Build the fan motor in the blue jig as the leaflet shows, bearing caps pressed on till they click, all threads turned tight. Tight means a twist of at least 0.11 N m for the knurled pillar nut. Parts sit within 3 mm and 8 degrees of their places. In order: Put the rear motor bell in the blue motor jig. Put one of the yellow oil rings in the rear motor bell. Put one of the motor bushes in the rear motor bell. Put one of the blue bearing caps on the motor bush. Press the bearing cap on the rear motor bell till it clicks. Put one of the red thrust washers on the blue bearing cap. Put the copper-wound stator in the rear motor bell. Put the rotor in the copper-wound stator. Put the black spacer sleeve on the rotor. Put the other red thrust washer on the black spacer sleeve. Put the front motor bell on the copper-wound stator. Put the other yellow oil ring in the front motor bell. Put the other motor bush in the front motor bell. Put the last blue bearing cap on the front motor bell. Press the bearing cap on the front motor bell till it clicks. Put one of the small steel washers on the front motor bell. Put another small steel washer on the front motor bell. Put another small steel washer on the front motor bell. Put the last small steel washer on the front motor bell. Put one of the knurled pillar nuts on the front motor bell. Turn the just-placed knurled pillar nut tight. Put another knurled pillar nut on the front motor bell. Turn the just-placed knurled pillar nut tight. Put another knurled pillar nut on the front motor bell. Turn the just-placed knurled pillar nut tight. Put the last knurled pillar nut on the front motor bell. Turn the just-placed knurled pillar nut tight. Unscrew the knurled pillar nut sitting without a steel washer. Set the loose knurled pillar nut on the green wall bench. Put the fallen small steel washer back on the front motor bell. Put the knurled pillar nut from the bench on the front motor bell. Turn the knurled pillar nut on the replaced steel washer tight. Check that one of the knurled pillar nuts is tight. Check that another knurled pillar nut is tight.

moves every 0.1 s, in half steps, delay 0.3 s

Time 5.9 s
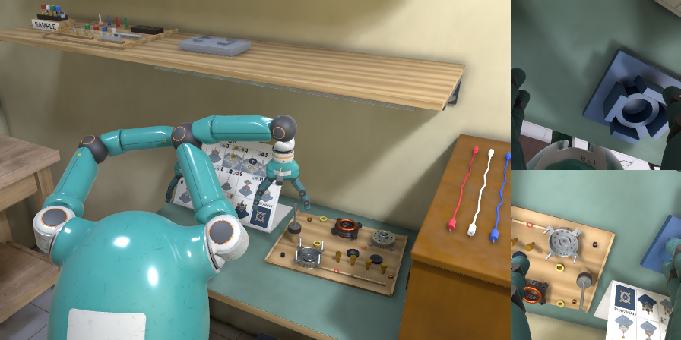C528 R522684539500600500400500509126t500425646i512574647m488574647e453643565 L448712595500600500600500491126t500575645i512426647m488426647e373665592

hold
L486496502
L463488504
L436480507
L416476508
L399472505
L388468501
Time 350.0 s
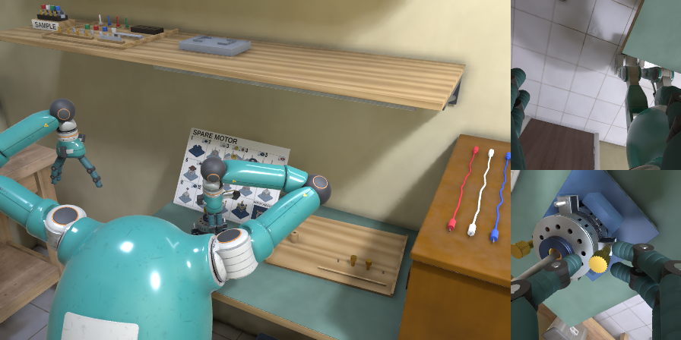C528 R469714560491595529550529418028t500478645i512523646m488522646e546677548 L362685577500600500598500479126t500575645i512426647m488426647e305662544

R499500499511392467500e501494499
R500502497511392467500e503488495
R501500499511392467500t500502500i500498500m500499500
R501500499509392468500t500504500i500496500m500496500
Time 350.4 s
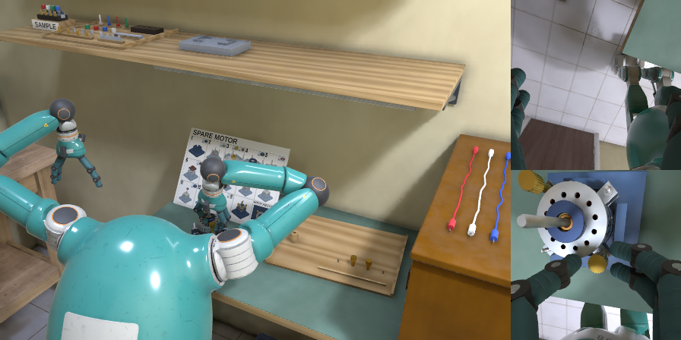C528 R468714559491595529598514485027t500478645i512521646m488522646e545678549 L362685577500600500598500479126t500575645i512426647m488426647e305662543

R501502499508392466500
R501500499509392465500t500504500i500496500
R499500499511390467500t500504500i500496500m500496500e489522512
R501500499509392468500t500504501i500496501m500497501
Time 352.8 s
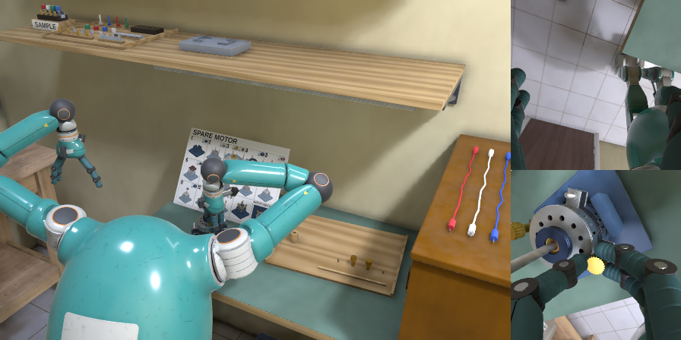C528 R469714559491596528524530408008t500485645i512507645m488513647e547672546 L362685577500600500598500479126t500575645i512426647m488426647e305662543

R500500503491610535500
R500500503491608535500m500487495
R498500504492606534500e503510503
R500500506494574524500
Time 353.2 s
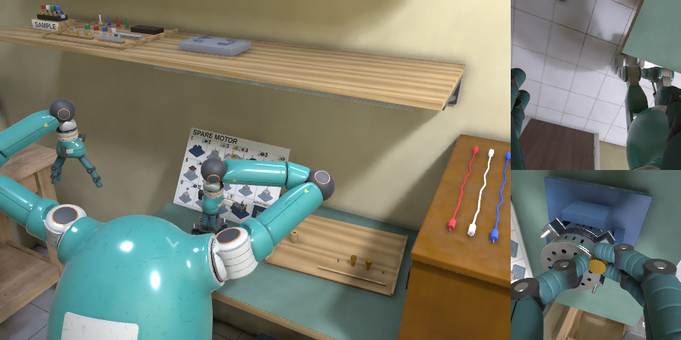C528 R469714559491595529452521415006t500486644i512505645m488513647e548670544 L362685577500600500598500479126t500575645i512426647m488426647e305661543

R500498506498530510500
Ri500499501
hold
R500500500500500500500
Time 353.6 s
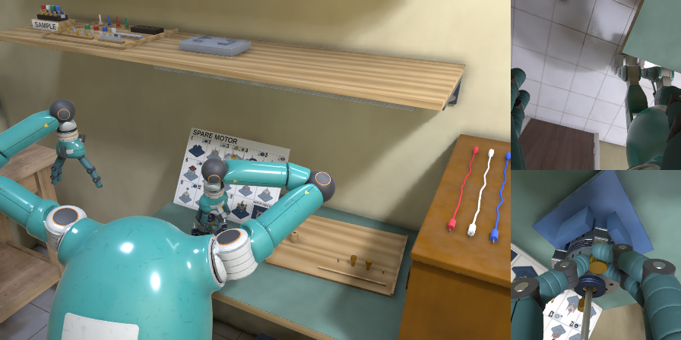C528 R469714559491596528413507451005t500487644i512505645m488513647e548671545 L362685577500600500598500479126t500575645i512426647m488426647e305662544

Rt500507498i500499500m500486494
R500500503
hold
R500500500500500500500
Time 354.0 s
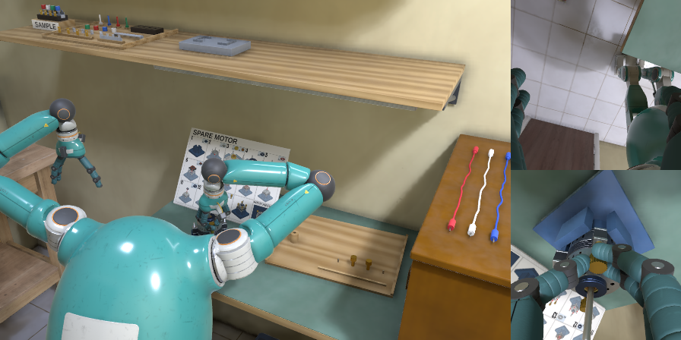C528 R469714558491596528413507451005t500487644i512504645m488513647e548670545 L362685577500600500598500479126t500575645i512426647m488426647e305662544

hold
hold
hold
hold
R501500504t500504499m500492497
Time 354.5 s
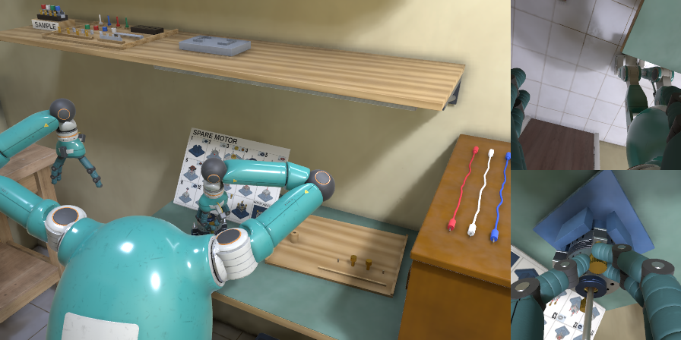C528 R469714558492596528413507451005t500487644i512504645m488513647e548670545 L362685577500600500598500479126t500575645i512426647m488426647e305662544

R499500508503492497500t500501500m500499500
R499500508507454486500t500499500i500501500m500501500
R498500507510414475500t500497500i500503500m500502500
R497500508509394468500t500496500i500504500m500503499
R495500507509390468500t500492500i500511501m500507499
R496500504511390467500i500514501m500508499
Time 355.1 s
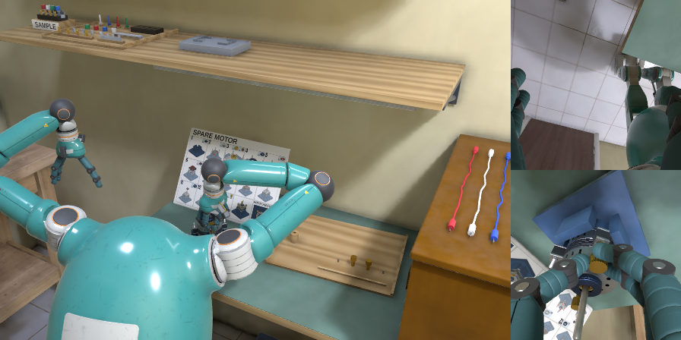C528 R469714559491595529435516426009t500485645i512506645m488515648e547672545 L362685577500600500598500479126t500575645i512426647m488426647e305662544

R496500501511390467500t500496501i500515501m500505500e494508508
R497502500509390465500m500501500
R499502499511392467500i500502500
R499500499511390467500i500498500
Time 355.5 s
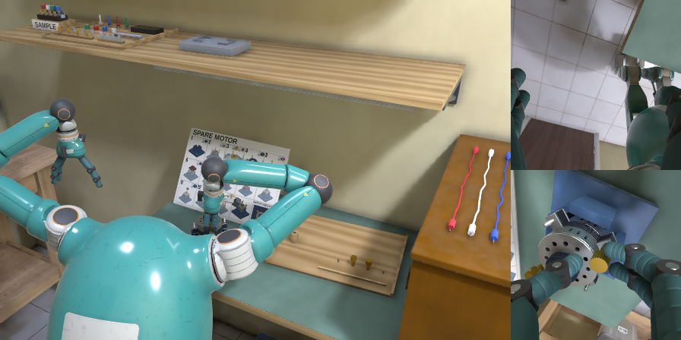C528 R469714560491595529514530406027t500478645i512520646m488522647e546675547 L362685577500600500598500479126t500575645i512426647m488426647e305662544

R499500499509392465500
R499500499508390466500
R499500499509390468500e500504500
R500500497511390467500e506484492
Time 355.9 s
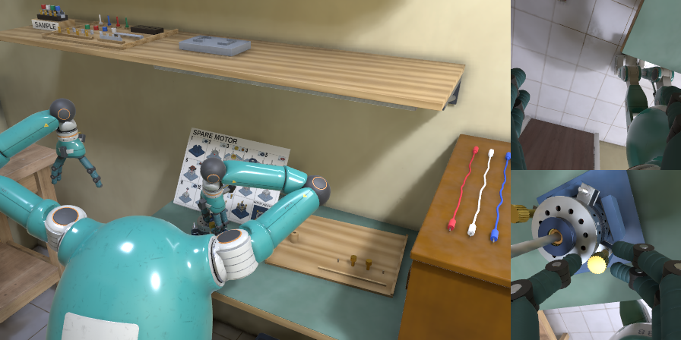C528 R468714559491595529583523449028t500478646i512522646m488522647e545678549 L362685577500600500598500479126t500575645i512426647m488426647e305662544

R500500497511392467500t500505500i500497501m500496500
R501500499511392467500i500496501m500495500e501502499
R501502499509392468500t500506500i500495500m500495500
R501502499509390465500t500506500i500494500m500495500
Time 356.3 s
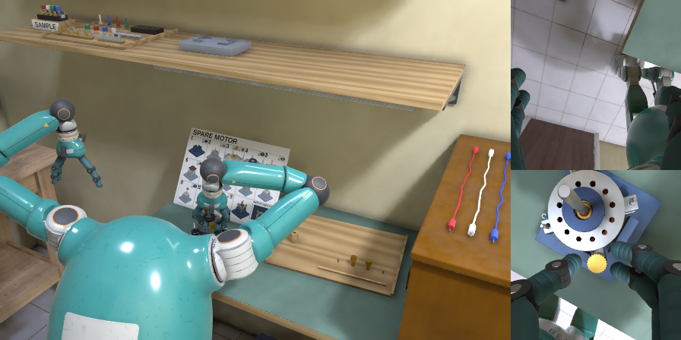C528 R468714559491595529596500529026t500479646i512521646m488521647e545677549 L362685577500600500598500479126t500575645i512426647m488426647e305662544

R501502499509390465500t500505500i500494500m500495500e491528514
R503500500509392468500t500501500i500494500m500495500
R503500500508400469500i500494500m500495500
R501500501506436479500i500494500m500495500
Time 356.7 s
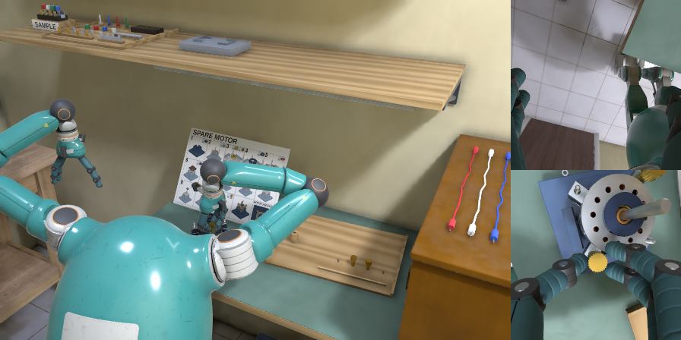C528 R468714559491595529533476591013t500485646i512514647m488514647e544681551 L362685577500600500598500479126t500575645i512426647m488426647e305662544

R500500500502484496500i500499499m500494500e491510505
R500500500496542514500t500505498i500496498m500498499
R500502500493586525500t500510496i500494497m500496497
R497500500491606532500t500513495i500491496m500493496e508474491
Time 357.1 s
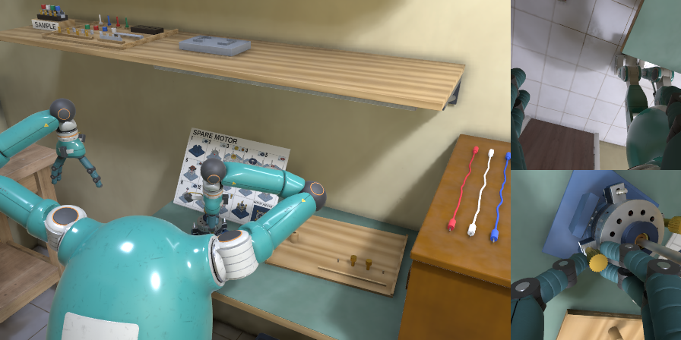C528 R469714559491595529500471596011t500483646i512512648m488510648e543684552 L362685577500600500598500479126t500575645i512426647m488426647e305662544

R499498501491608532500t500513495i500490496
R499498501492608534500e508478491
R497498503491610535500
R498498504491610535500i500492497
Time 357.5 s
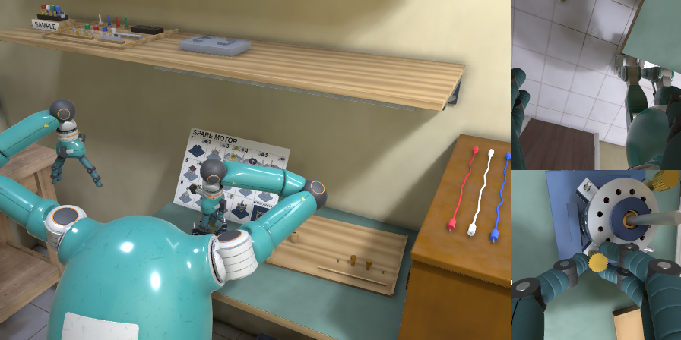C528 R469714559492595528564483575008t500485646i512511647m488509646e544681551 L362685577500600500598500479126t500575645i512426647m488426647e305662544

R498498504491610535500e506484492
R498498504492608534500
R501498504492608534500
R501498504491610535500
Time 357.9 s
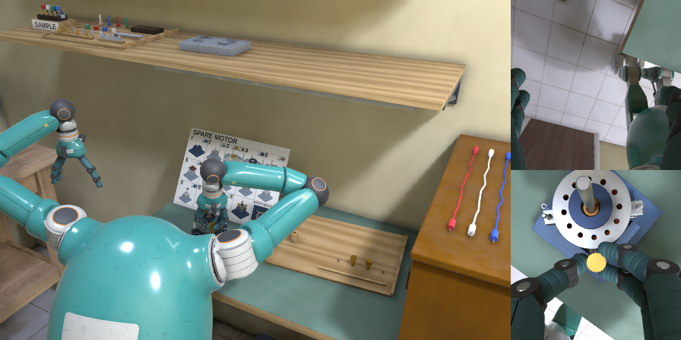C528 R468714559491595529600508504008t500485646i512510647m488510646e545677549 L362685577500600500598500479126t500575645i512426647m488426647e305662544

R501500504491610535500
R501500504491610535500e506482489
R501500504491608535500
R503500503492608534500i500495498m500490496
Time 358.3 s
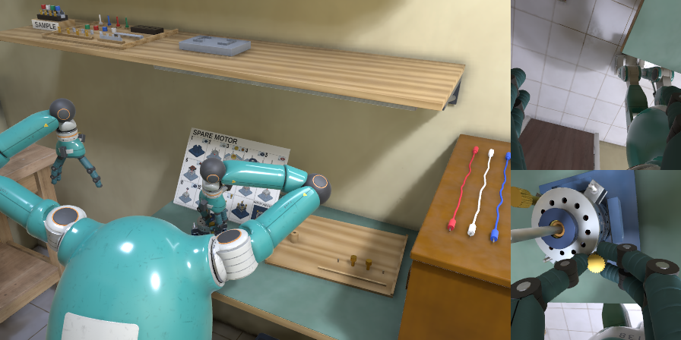C528 R468714559491595529567527431008t500486646i512509646m488511646e546675548 L362685577500600500598500479126t500575645i512426647m488426647e305662544

R503500503491608532500
R501500501491610535500
R501500501491610535500m500488495e506486489
R501500501491610535500
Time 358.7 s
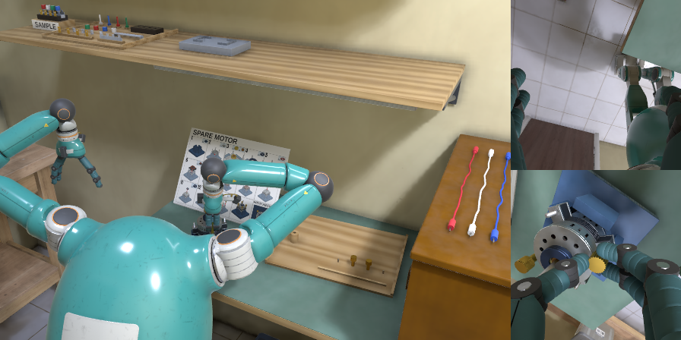C528 R469714559492596528479526406007t500486645i512509646m488512647e547672546 L362685577500600500598500479126t500575645i512426647m488426647e305662544

R500502503492602531500e500500500
R500502503496564520500
R501500504499524508500
R500500506500504503500
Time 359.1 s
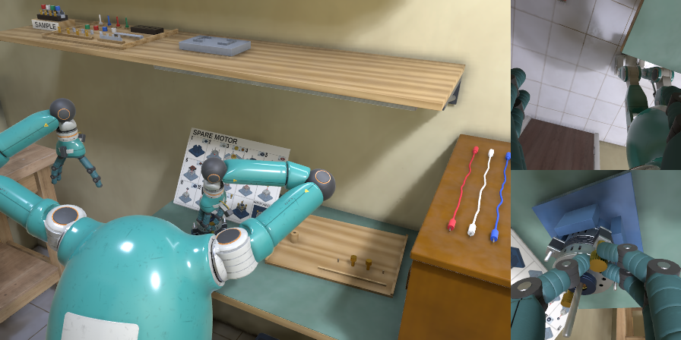C528 R469714559492595529419510442007t500487645i512509645m488512647e548670545 L362685577500600500598500479126t500575645i512426647m488426647e305662544

hold
Rt500509496i500496499m500487494
R499500501500500500500
hold
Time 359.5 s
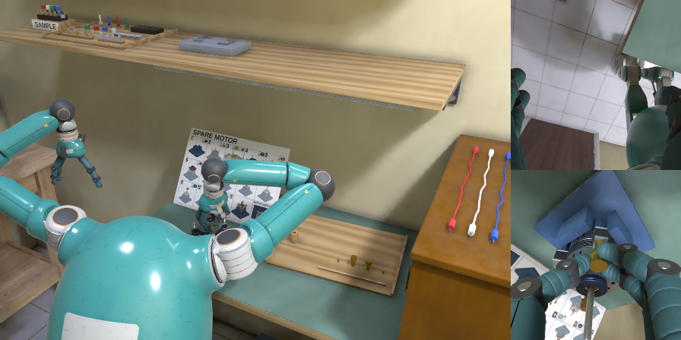C528 R469714559491596528413507451007t500487645i512509645m488512647e548670544 L362685577500600500598500479126t500575645i512426647m488426647e305662544

hold
hold
R500500500500500500500
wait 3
Ri500497500
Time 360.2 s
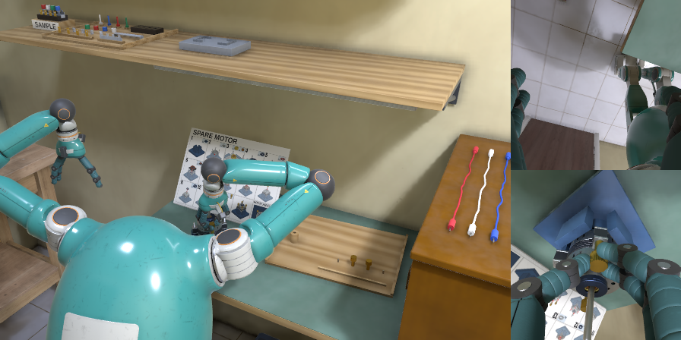C528 R469714559492596528413507451007t500487645i512509645m488512647e547670545 L362685577500600500598500479126t500575645i512426647m488426647e305662544

R500500503501498501500t500504498i500499500m500493497
R498500504503490497500t500499500i500500499m500501500
R500500506507454486500t500498500i500502500m500502500
R500500506509414474500t500497500i500503500m500503500
R498500504509394468500t500497500i500503500m500504500
R497502503511390467500t500493500i500508500m500508499
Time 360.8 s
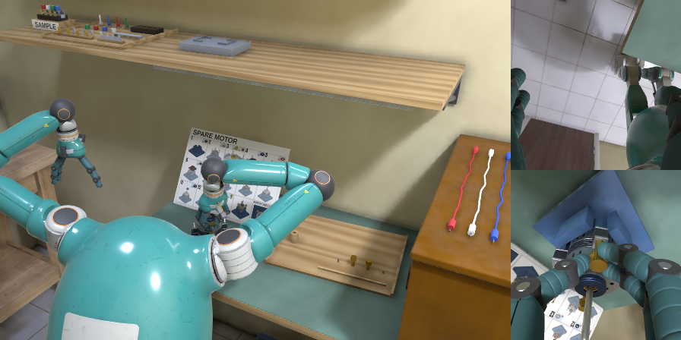C528 R469714559492595529427514433011t500485645i512512645m488514647e547671545 L362685577500600500598500479126t500575645i512426647m488426647e305662544

R499502501511390467500i500508500
R500500500509390465500i500508501m500504500
R497500500509390465500i500504501
R496500498509392468500i500501500e497508505
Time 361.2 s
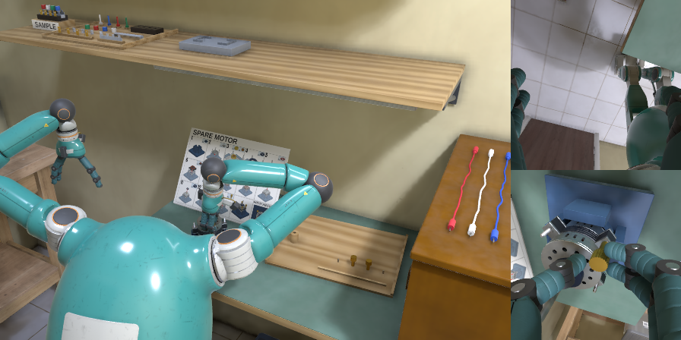C528 R469714560491595529503529405025t500479645i512520646m488521646e546674547 L362685577500600500598500479126t500575645i512426647m488426647e305662544

R499500499509392468500i500499500
R500500497511392467500
R499500499509390465500
R499500499509390465500e498504504
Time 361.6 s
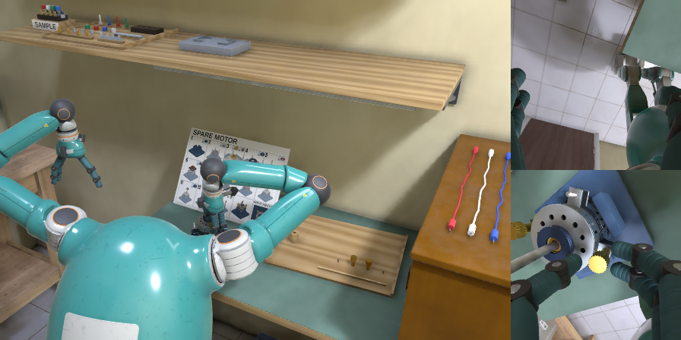C528 R468714560491595529570527434027t500478645i512522646m488522647e545676548 L362685577500600500598500479126t500575645i512426647m488426647e305663544

R500502500509392468500e506490492
R501502499509392468500t500503500i500497500m500495499
R500500497511392467500t500504500i500496500m500494499e499502501
R500500497511390467500i500496501m500494500
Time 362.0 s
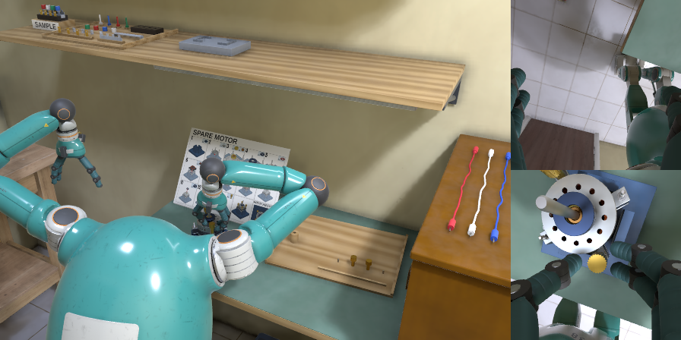C528 R468714559491595529599507509027t500478645i512522646m488522647e545677549 L362685578500600500598500479126t500575645i512426647m488426647e305662544

R501500499511390467500t500504500i500496500m500496500
R501502499508392466500t500504500i500495500m500496500e491530514
R501500499509392465500t500504501i500494500m500495500
R501500501509400468500t500504500i500495500m500495500
